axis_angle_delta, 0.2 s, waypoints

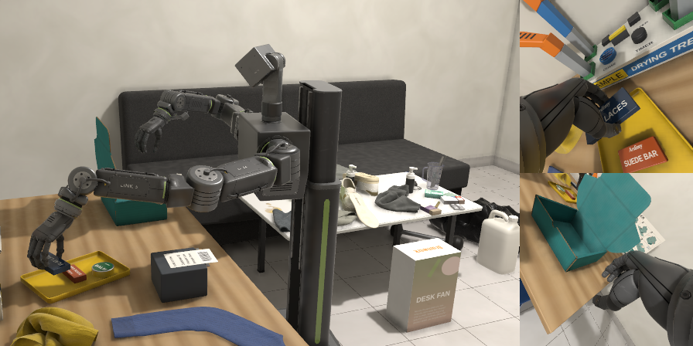R 417 -260 912, 13 11 -99, 80 57 17, 35, tips 12 15 104, 18 63 105, 3 63 106, -11 64 102, -23 66 92. L 711 433 850, 0 0 -100, -83 -55 0, 40, tips 13 -13 104, 17 -66 105, 3 -66 105, -10 -66 102, -23 -63 92. Base. Camera 572 1802 1499, -25 -92 -31, -97 25 3

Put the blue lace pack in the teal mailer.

right position: 0.0 0.1 0.0; rotation: 0.63 0.39 0.67 0.2; gripper: 3.6; thumb: 0.0 0.0 0.1; index: 0.0 0.1 0.0; middle: 0.0 0.0 0.0; ring: 0.0 0.0 0.0; little: -0.1 -0.1 0.0
left position: -0.1 0.0 1.6; rotation: -0.18 -0.55 -0.82 0.8; gripper: 2.6; thumb: 0.0 -1.2 -0.2; index: 0.0 0.6 -0.1; middle: 0.0 0.2 0.0; ring: -0.1 0.1 0.0; little: 0.0 -0.1 0.0
base: 0.0 0.0 0.0
